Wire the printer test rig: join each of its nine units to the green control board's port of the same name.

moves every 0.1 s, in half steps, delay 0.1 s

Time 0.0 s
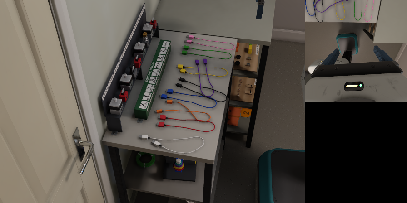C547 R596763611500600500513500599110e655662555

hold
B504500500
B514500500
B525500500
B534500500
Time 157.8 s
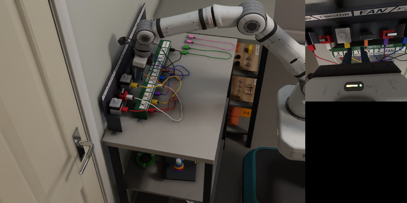C547 R477800565482598504523500597026e579726556

R562500590
R562500590
R562498590500500498500
R560498590
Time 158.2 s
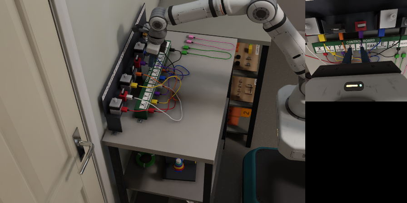C547 R490800583482598504523500597026e589720563

R560500590
R560506588
R560510588
R560514588
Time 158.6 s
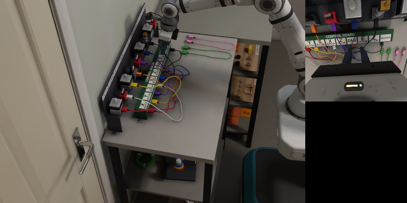C547 R502801602483598504523500597026e595717569

R560516588
R558524585
R555536579
R541548561
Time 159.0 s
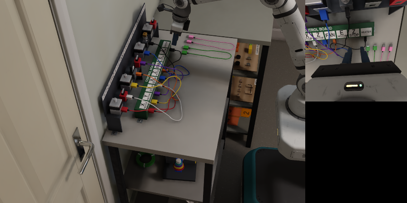C547 R514805620483598504523500597026e600716576

R529556542
R517546524
R511530513
R504512504
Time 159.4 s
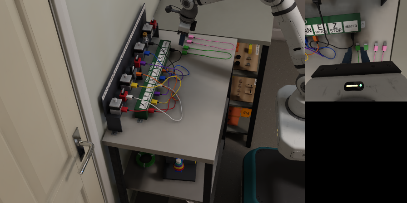C547 R520815628483598504523500597026e599718580

hold
R500500500
hold
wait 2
R506510499
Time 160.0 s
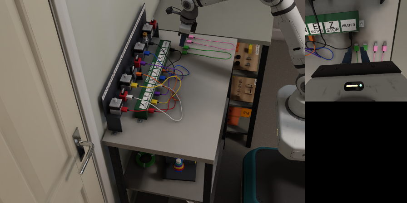C547 R520816628483598504523500597026e599718580

R512522497
R517536496
R517546496500502500500
R510546497
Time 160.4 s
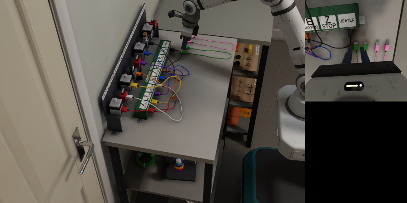C547 R523823628483598504524500597026e598719581

R504538498
R500526500
R500520500
hold
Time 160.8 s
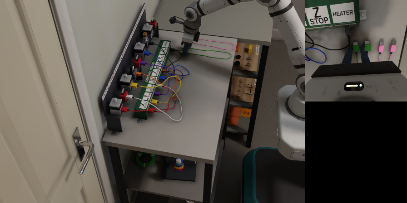C547 R523830628483598504524500597026e596721582

hold
hold
R500500500500500500474
R500500500
hold
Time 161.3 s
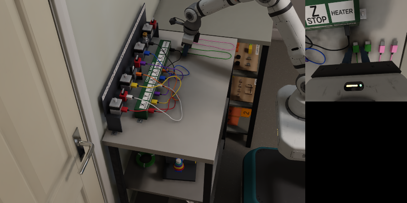C547 R523830627483598504524500597019e596721582

hold
hold
hold
R500484500
R500466500
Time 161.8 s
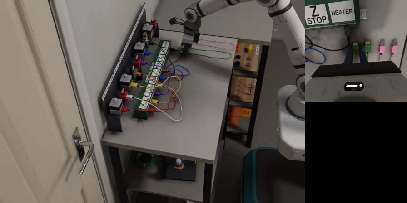C547 R523829628483598504524500597018e596720582

R495444493
R486438482
R465454460
R445482437
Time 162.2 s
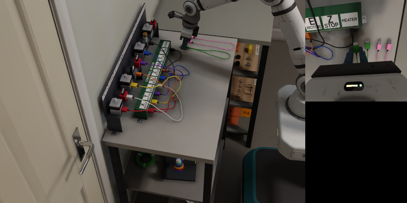C547 R520818624483598504524500597018e599718578

R440506432500498502500
R450518444
R470530462500500502500
R481536474
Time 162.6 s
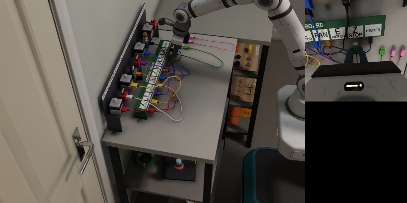C547 R510821612482598505524500597018e593720574

R488526468
R491510461
R492498463
R495498473
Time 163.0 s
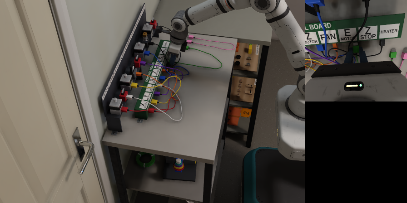C547 R507825605482598505524500597018e591720572

R497500488
hold
R500500498
hold
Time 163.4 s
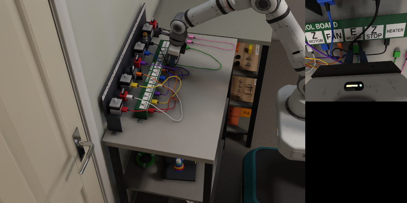C547 R507825603482598505524500597018e591720571

hold
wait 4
R496502500498500498500
R492502501498500496500
R490502503
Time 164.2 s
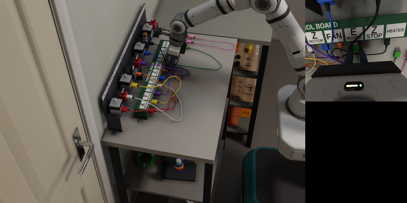C547 R507825603483598504524500597018e590721571

R490498503500500498500
R490498503
R488502503500500502500
R485502504
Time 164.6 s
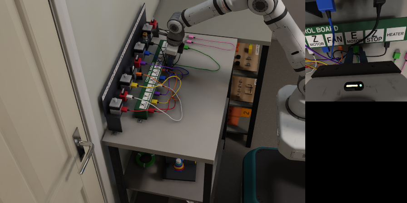C547 R505825604485599504524500597018e588722572

R481502504502500504500
R477502505
R475502507
R471504509501500506500
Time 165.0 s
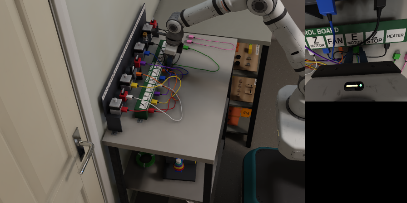C547 R504825604485599504524500597018e587723572

R469504508503500508500
hold
hold
R485502504502500504500
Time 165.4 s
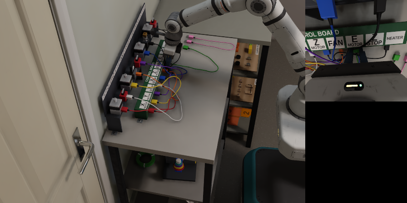C547 R503825604485599504524500597018e587723572

R494502501500500502500
R500502500
R502502500500500500500
R504502500
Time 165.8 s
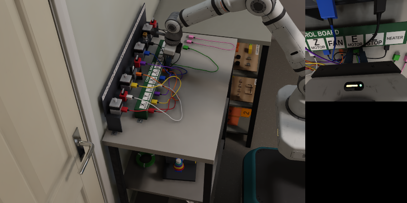C547 R503825604484599504524500597018e587723572

hold
hold
R500500500500500500500
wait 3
R500500500500500500510
R500500500500500500509
hold
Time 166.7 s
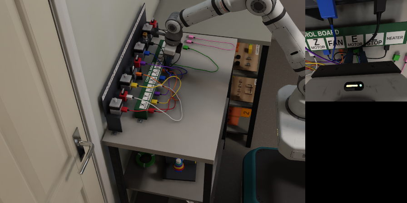C547 R503825604484599504523500597018e588723572

hold
R502494500
R502478500
R507460505500500500496
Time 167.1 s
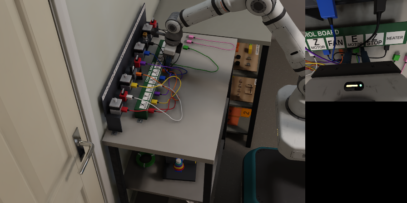C547 R503824604484599504523500597027e588722572

R516444516
R526446537500502500500
R537466565500506500500
R546492588500508500500
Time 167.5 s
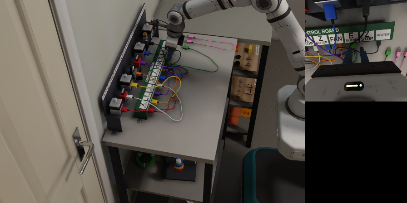C547 R507814609484599504524500597023e594719573

R549506598500508500500
R549510598500506500500
R549510598502506502500
R547510594502506502500
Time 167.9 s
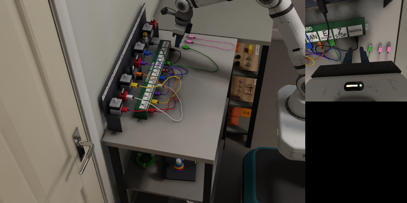C547 R517815629484599505529500596023e597720582

R542508584500506500500
R534508567500506500500
R523504545
R513502526
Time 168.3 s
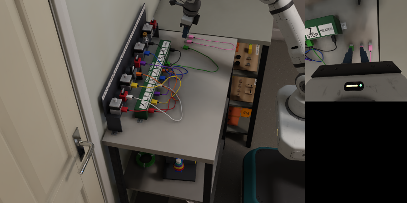C547 R525817645483598506533500594023e599722588

R505500511
hold
hold
hold
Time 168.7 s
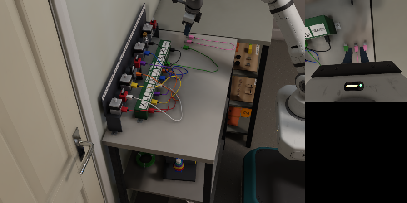C547 R526817648483598506533500594023e599722589

R506512499
R513524495500496500500
R517538494500494500500
R515544494500494500500
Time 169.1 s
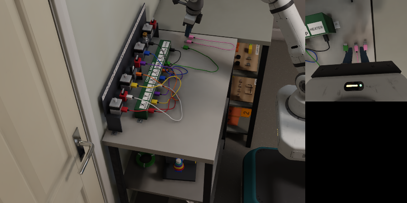C547 R528820647483598506532500595023e599722589

R511544495
R504538498
R500528500
R500518500
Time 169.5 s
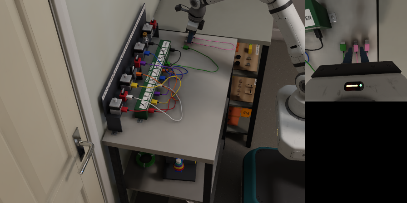C547 R529829646483598505530500595023e598724591

R500508500
hold
hold
R500500500500498500477
hold
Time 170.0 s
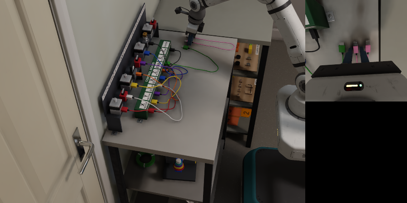C547 R529830646483598505530500595023e598724591

hold
hold
hold
hold
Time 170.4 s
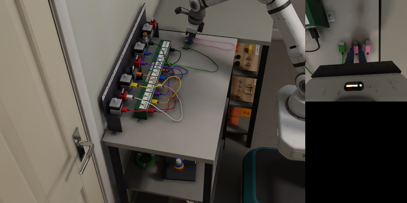C547 R529830646483598505529500596013e597724591

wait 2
R500482500
R500464498
R495440489
R487432476500498500500
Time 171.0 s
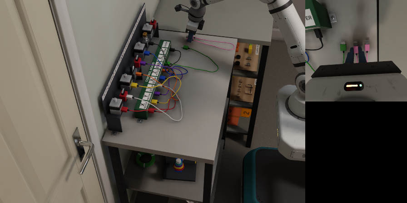C547 R529824646483598505529500596013e599722589

R470448446500496500500
R455478418500496500500
R447498401500496500500
R445500403500496500500
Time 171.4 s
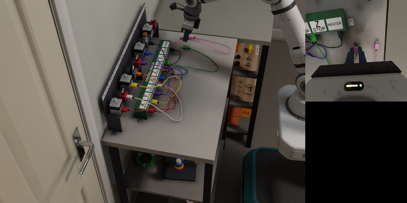C547 R521817631483598505527499596013e599719581

R452502412500496500500
R459508425500496500500
R470522450
R481536476
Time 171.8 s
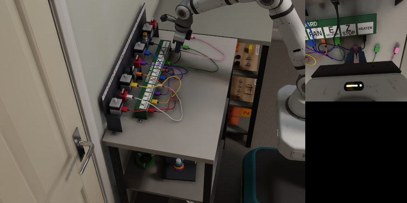C547 R512819615483598505524499597013e595719575

R489538493
R494528499
R500516500
hold
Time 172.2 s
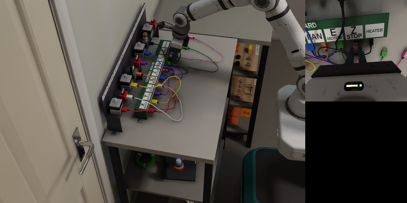C547 R511825614483598505524499597013e592721576

hold
R500498500
hold
hold
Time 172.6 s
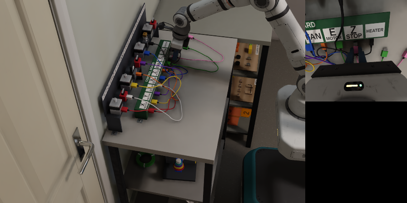C547 R511825614483598505524499597013e592721576

R496498502500500502500
R492498503
R490500503500500502500
R490500503
R488500503
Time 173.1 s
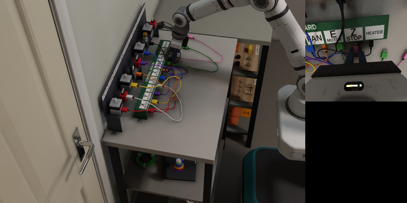C547 R509825615482598505524500597013e591722576

R488500503500500502500
R488500503
R485500504
R483500506502500504500
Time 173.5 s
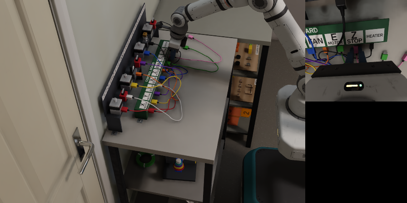C547 R508825615482598504524500597013e590723577

R481500506
R479500506
R475500507
R473500509503500506500
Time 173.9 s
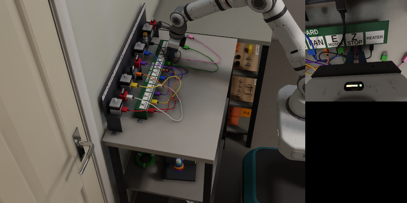C547 R507825615483598504524500597013e589724577

R469502508503500508500
hold
hold
hold
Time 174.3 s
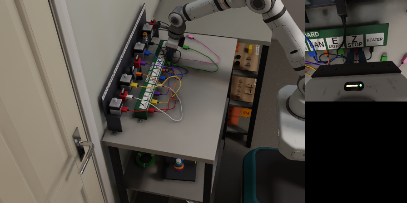C547 R506825616482598504524500597013e588724577

R485500504502500504500
R496500502502500502500
R500500500
R504500500500500500500
hold
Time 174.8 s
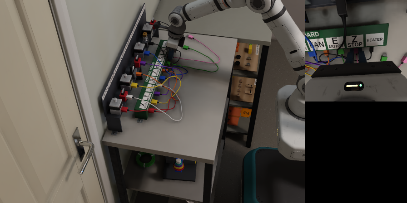C547 R506825616482598505524500597013e589723577

hold
R504500500500500500510
R504500500500500500508
hold
